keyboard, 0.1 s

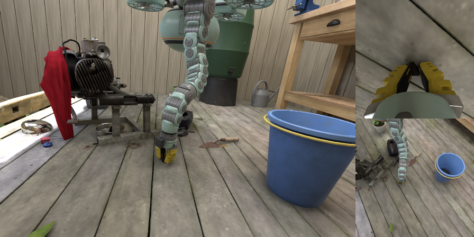R -18 385 697, -7 99 8, 75 10 -65, 15. Camera 403, 3 29 96, 100 -9 0

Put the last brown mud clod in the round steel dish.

> r11 x10
